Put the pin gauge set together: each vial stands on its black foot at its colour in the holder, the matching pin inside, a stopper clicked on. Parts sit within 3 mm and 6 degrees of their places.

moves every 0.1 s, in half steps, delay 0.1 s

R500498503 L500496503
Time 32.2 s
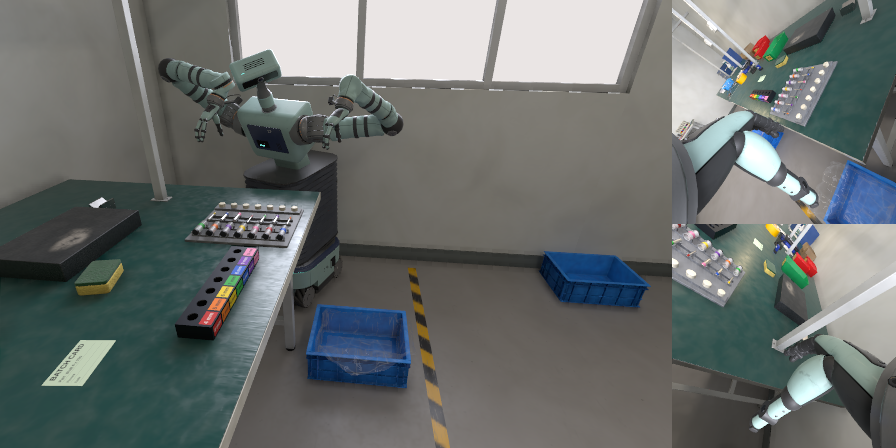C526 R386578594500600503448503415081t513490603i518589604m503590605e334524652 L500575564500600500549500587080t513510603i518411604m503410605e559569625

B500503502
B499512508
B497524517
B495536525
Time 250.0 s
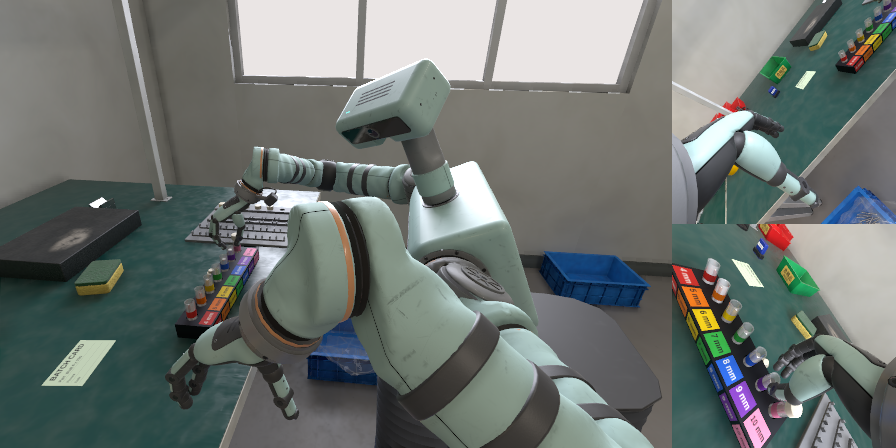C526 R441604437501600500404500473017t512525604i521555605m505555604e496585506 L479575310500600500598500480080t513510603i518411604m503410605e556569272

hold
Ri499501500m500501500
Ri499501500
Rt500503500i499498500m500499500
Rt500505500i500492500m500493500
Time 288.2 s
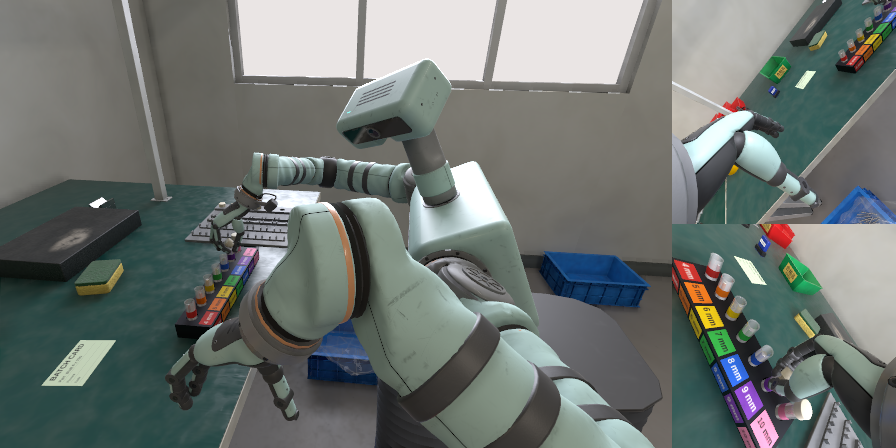C526 R441607436501600500404501473005t515531604i519544603m506553605e497582506 L479575309500600500598500480080t513510603i518411604m503410605e556569272

R501482504t498518491i499497499m498483493
R502476506t498517491i499495498m497486495
R506478508t498513494
R508484507t498509496m499491496
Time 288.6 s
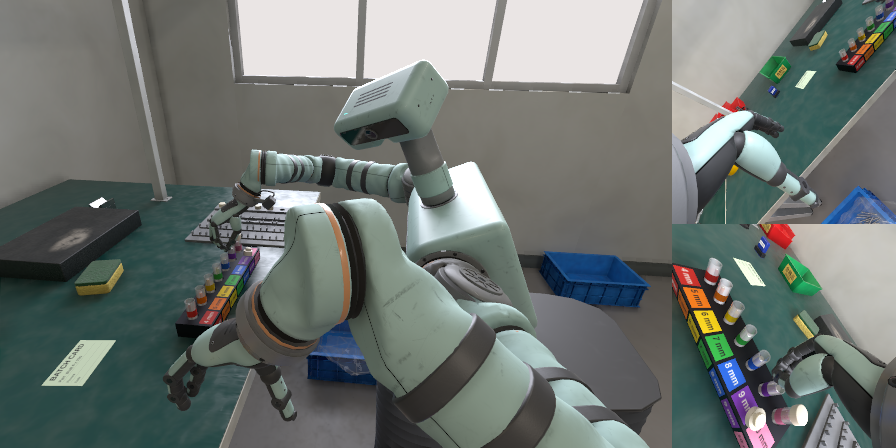C526 R440605436502600500404501473000t516543599i519546604m505547604e496581506 L479575309500600500598500480080t513510603i518411604m503410605e556569272

Rt498487505i500503501m501504502
R503496500i500503501m502505502
Rm502506502
Rm501502501
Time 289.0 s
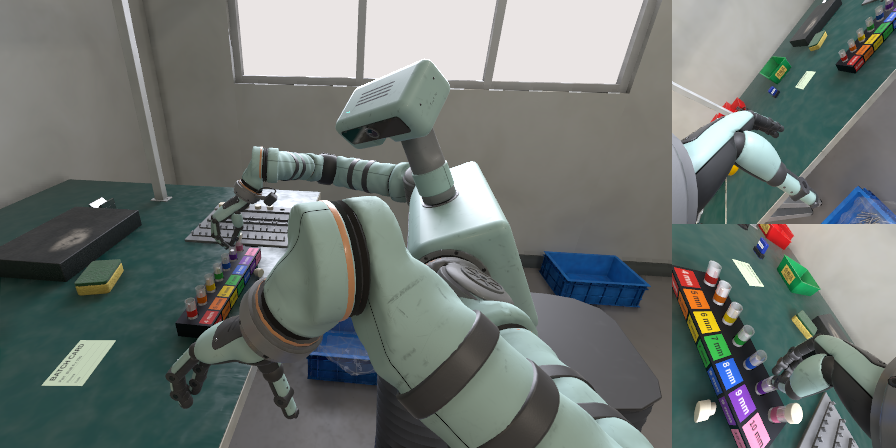C526 R441604436501600500404501473002t513533603i520548605m505548605e497580506 L479575310500600500598500480080t513510603i518411604m503410605e556569272

R501498502t500497501
hold
R501500502t500497501
hold
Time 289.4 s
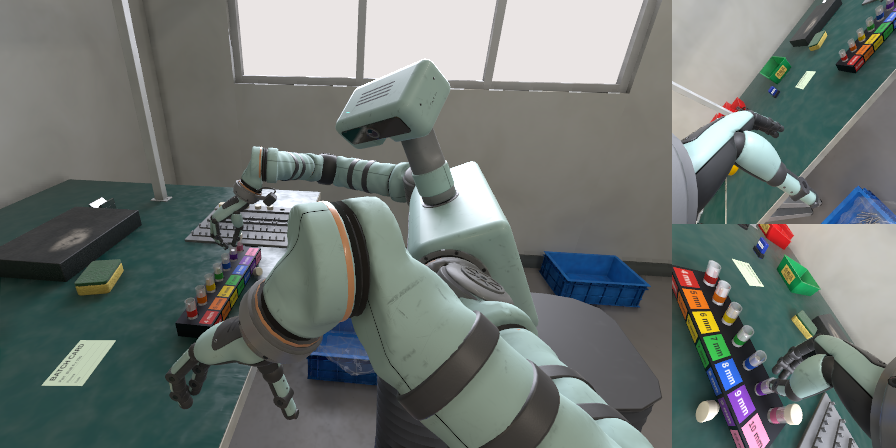C526 R441604436501600500404501473006t512531604i520549605m506549606e496580506 L479575310500600500598500480080t513510603i518411604m503410605e556569272

hold
hold
R503490500
R503484500
hold
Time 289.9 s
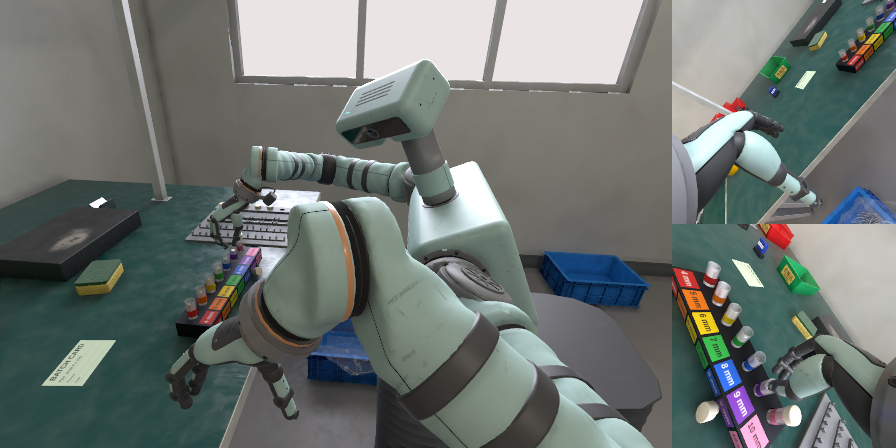C526 R441603436501600500404501473008t512529605i520549605m506549606e496579506 L479575310500600500598500480080t513510603i518411604m503410605e556569272

Rt500501500
hold
hold
hold
R502492503
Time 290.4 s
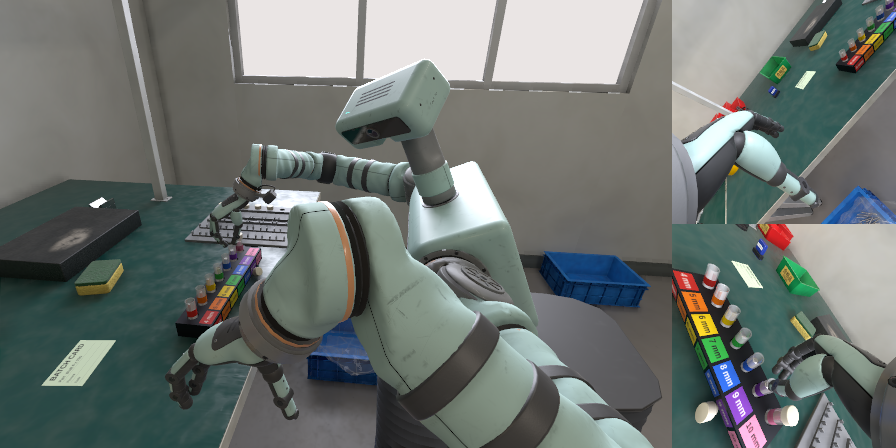C526 R441602436501600500404501473007t513530605i520549605m506549606e496579506 L479575310500600500598500480080t513510603i518411604m503410605e556569272

R502488503
R502488503
R501490502
hold
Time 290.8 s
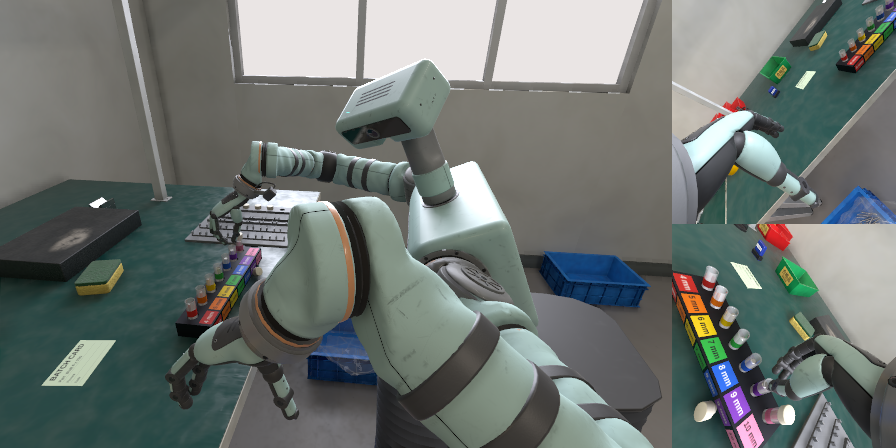C526 R441601436502600500404501473007t513530605i520549605m506549606e496578506 L479575310500600500598500480080t513510603i518411604m503410605e556569272

R503496500
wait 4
R504496502
hold
hold
hold
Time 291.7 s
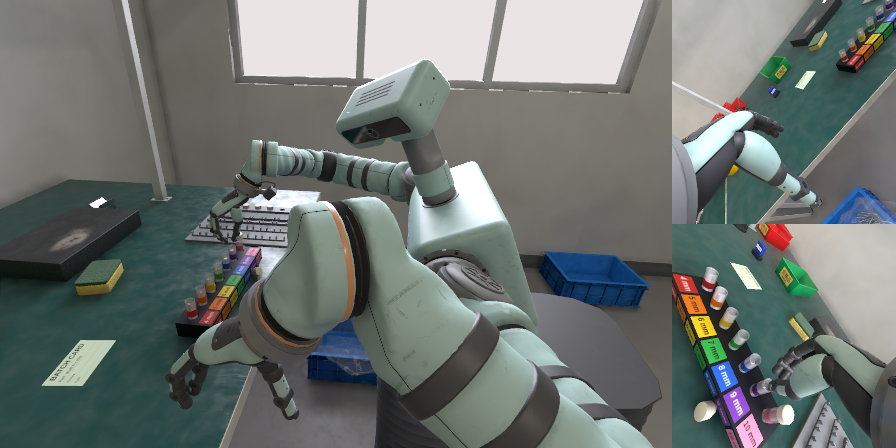C526 R441600436501600500404501473007t513530605i520549605m506549606e496578506 L479575310500600500598500480080t513510603i518411604m503410605e556569272

Rt500499500i500502501m499499499
Rt500490502i500512503m499493494
Rt500476502i500526502m498486479
Rt500466500i494533499m499488466
Rt500468497i494529496m500494466
Ri494517496m501499480
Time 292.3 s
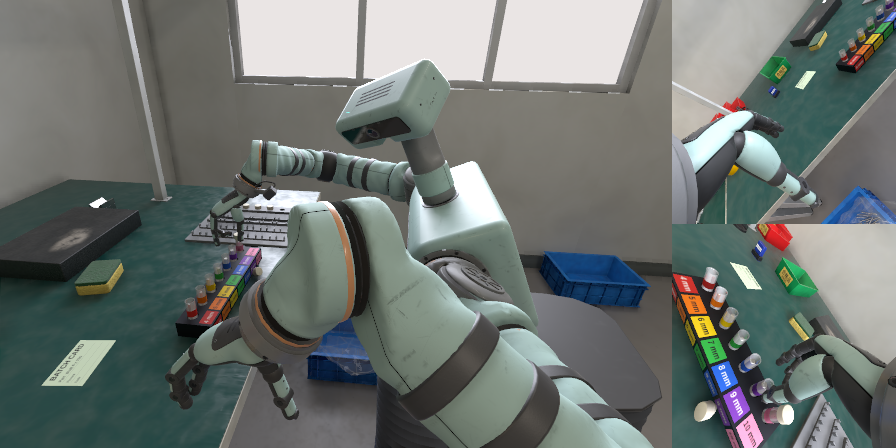C526 R441600436501600500404501473031t512510607i519572608m504536585e496578506 L479575310500600500598500480080t513510603i518411604m503410605e556569272

Rm501500492
Rm501501496
hold
R504492499501498502500t500509501i499495501
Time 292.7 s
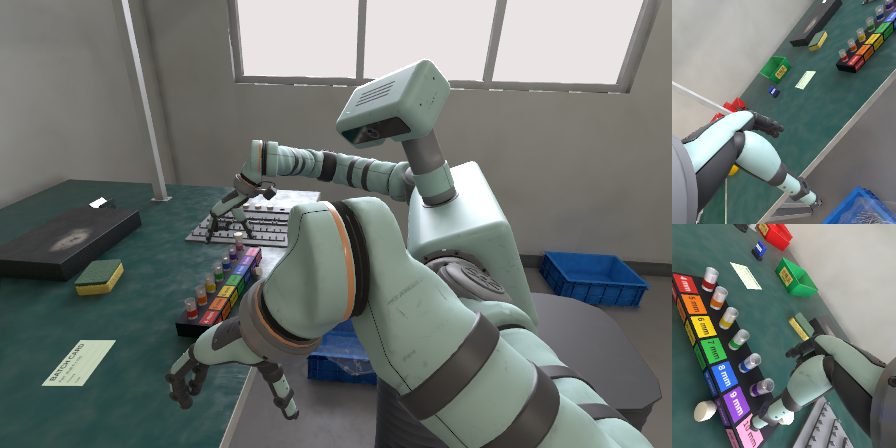C526 R441600436501600500404501473060t512490603i513589604m505535565e496578506 L479575310500600500598500480080t513510603i518411604m503410605e556569272

R507486500504494505500t500515501i499489501
R513486498509486508500t500515501i499489501
R522488493517478512500t500512500i500488500
R527492492521472514500t500512500i500488500
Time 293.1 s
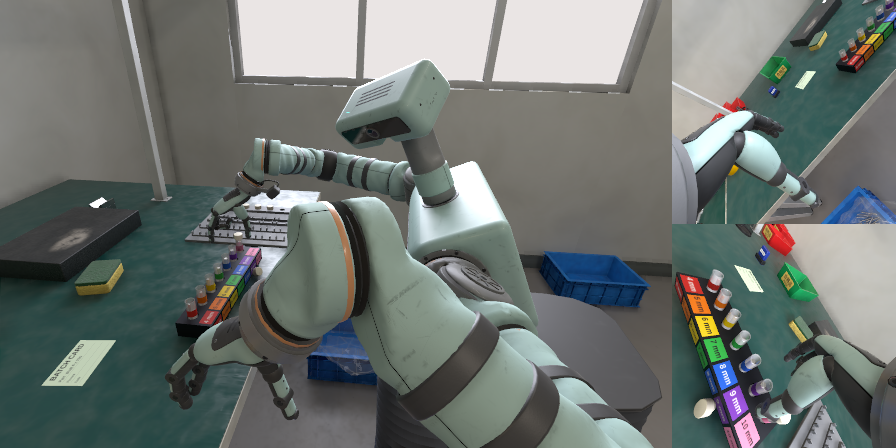C526 R442599436498600504405499468043t513502605i512579605m505536563e496577506 L479575310500600500598500480080t513510603i518411604m503410605e556569272

R528498491522470516500t500514500i500488500
R528504491520470517500t500512500i500488500
R527506492520472517500t500501500i500498500
R527506492522472516500t501504499i501494499m500500498
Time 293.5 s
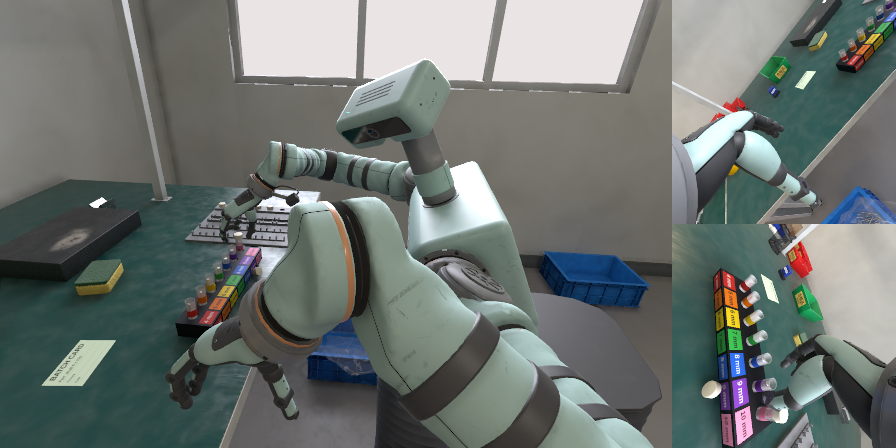C526 R447599434483597518415495447022t512516605i512565605m505536563e497577507 L479575310500600500598500480080t513510603i518411604m503410605e556569272

R527508492522470516500t500501500i500496500m499500500
R527510492522470516500t500501500i500497500
R528512494522470516500t500506499i500493499m500500499e503524500
R528514494521472514500t500501500i500499500m500501500
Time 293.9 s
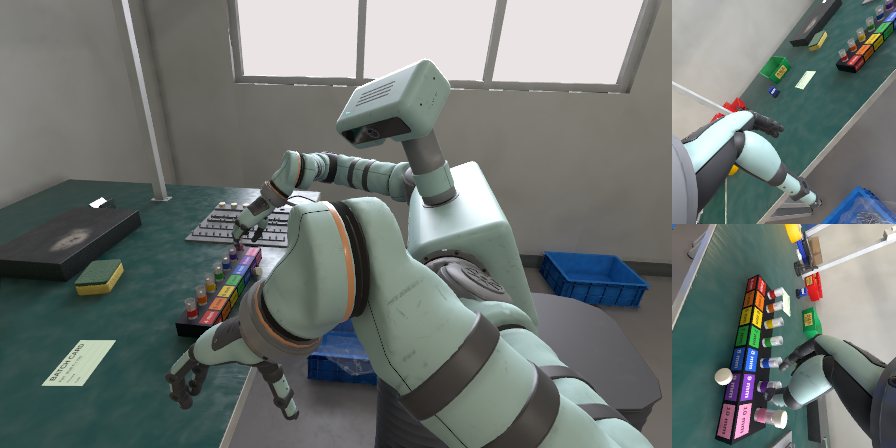C526 R452601433466590528430496429017t513518604i513560605m505536562e497579507 L479575310500600500598500480080t513510603i518411604m503410605e556569272

R525516494521472514500t500505499i500495499
R525520494520470517500t500498501i500502501m500500501
R524524495520472517500t500499501
R519526498518476514500i500502501
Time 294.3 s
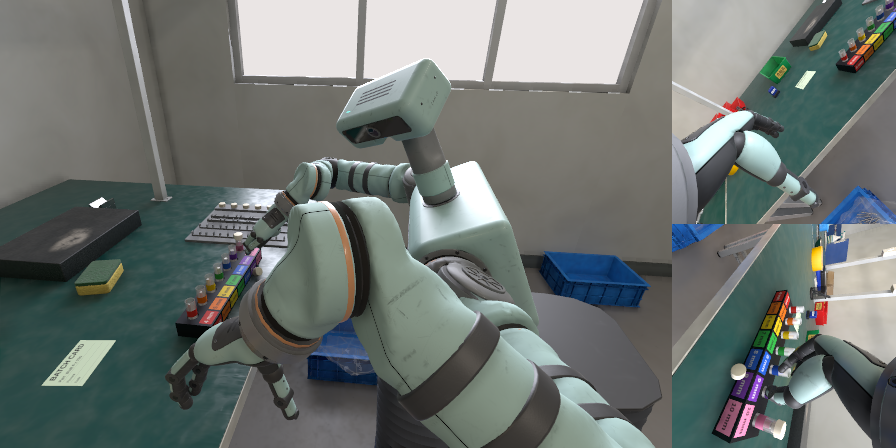C526 R457605431449579533448501415013t513522604i513557605m505537562e498584508 L479575310500600500598500480080t513510603i518411604m503410605e556569272

R514526499513482508500
R508522501508488504500
R503514500504494502500
R501508502501498502500
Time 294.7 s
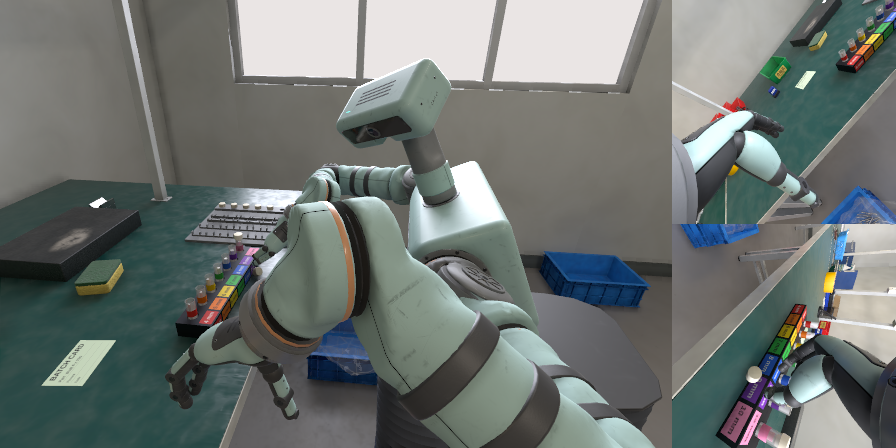C526 R459611431438572532460507408016t513520605i513560606m505536562e500589509 L479575310500600500598500480080t513510603i518411604m503410605e556569272

hold
hold
hold
R500510503500502500500
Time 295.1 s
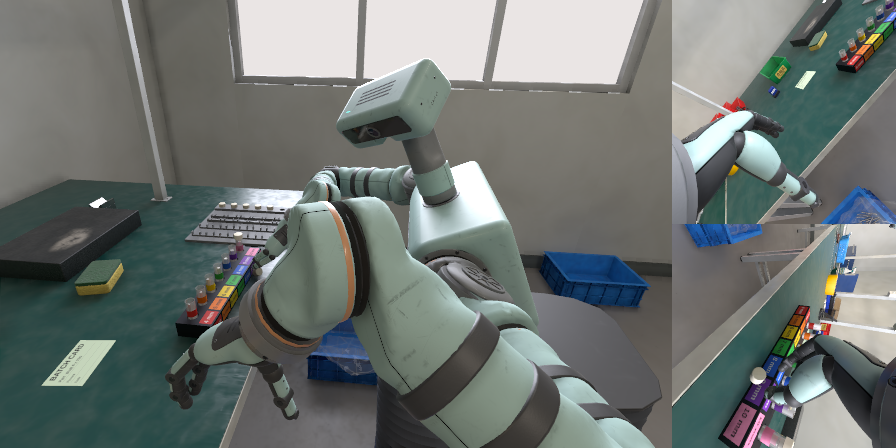C526 R459612431437571532461508408016t513520605i513559606m505536562e500590510 L479575310500600500598500480080t513510603i518411604m503410605e556569272

R495524504501502502500
R495528504
R498524504501500502500
R500514503
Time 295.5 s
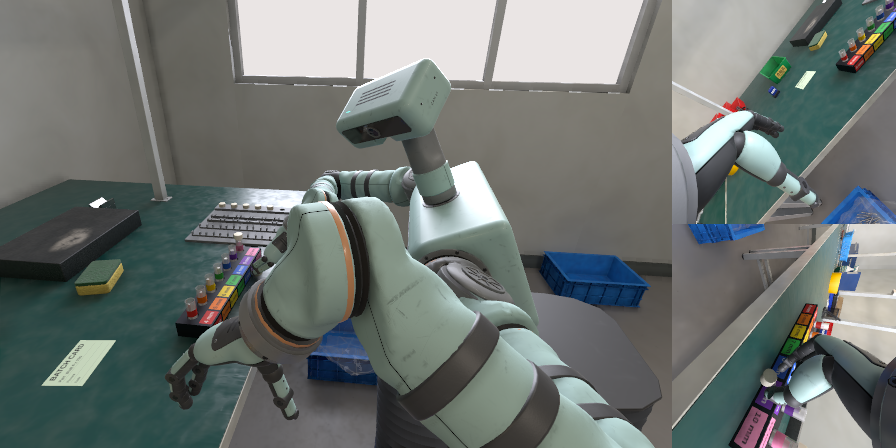C526 R458617431437570533460508409016t513520605i513559606m505536562e501594510 L479575310500600500598500480080t513510603i518411604m503410605e556569272

R501506502
R503502500
hold
hold
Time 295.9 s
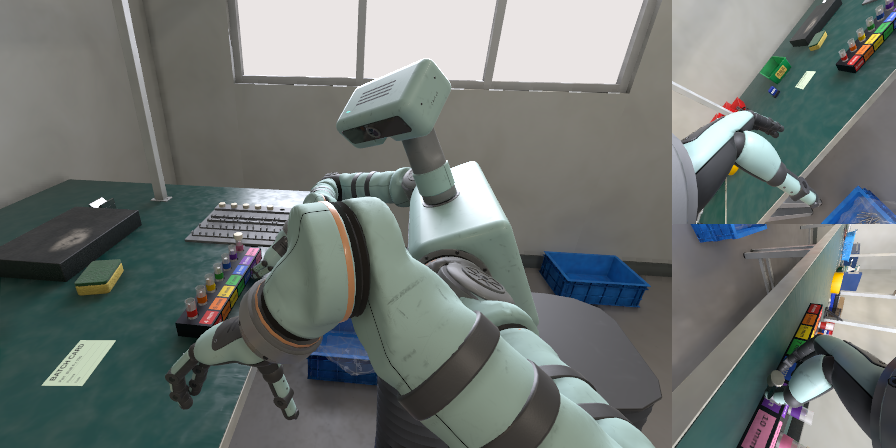C526 R458619431437570534460508409016t513520605i513559606m505536562e502596510 L479575310500600500598500480080t513510603i518411604m503410605e556569272

Rt500505500i500496500
Rt500507500i500494500
Ri500493500
Rt500506500i500493500
Rt500504499i500496499
